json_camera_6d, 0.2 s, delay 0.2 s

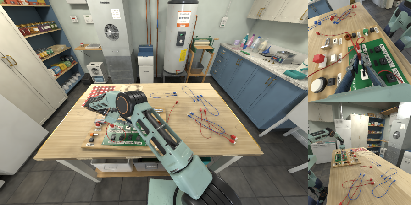R -147 152 717, 76 51 41, -4 67 -74, 11. Base. Camera 678, 0 -74 -68
{"arm": {"position": [-0.147, 0.152, 0.717], "rotation": [0.651, -0.544, -0.529, -0.042, 0.670, -0.741], "gripper": 0.011}, "base": [0.000, 0.000, 0.000]}

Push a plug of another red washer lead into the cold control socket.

{"arm": {"position": [-0.147, 0.160, 0.726], "rotation": [0.653, -0.543, -0.528, -0.042, 0.671, -0.741], "gripper": 0.000}, "base": [0.000, 0.000, 0.000]}
